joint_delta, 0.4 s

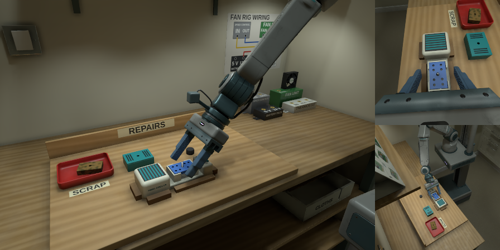R joints -14 44 28 110 64 18 57, 435 433 65, -5 66 -75, 100 8 1, 73. Torso joints 567. Base. Camera -19 617 387, 84 -36 -41, -40 -92 0

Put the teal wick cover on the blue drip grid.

R490479488502491515523501
